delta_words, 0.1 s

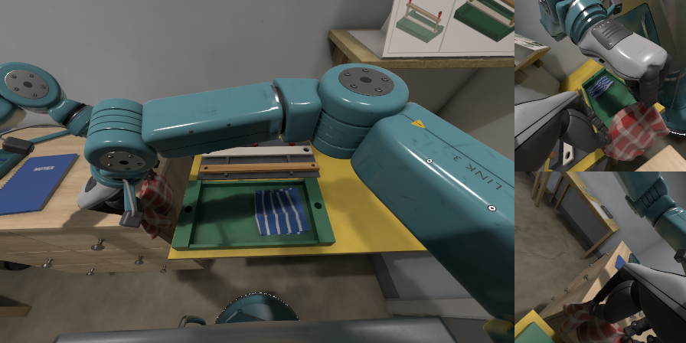R -261 334 155, 0 99 10, -100 1 -8, 0, tips 14 37 125, 17 52 126, 6 45 63. L -264 334 249, 0 99 -11, -100 0 -3, 0, tips 15 -36 124, 17 -51 126, 6 -45 63. Base. Head -2 52. Camera 476, 0 79 62, 100 0 0

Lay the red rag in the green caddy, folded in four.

R right 13 down 43 tipaway 0t503513496i502486495m500500500 L right 13 down 42 away 1 tipaway 0t501488496i502512495m500500501 B500500500 E500499
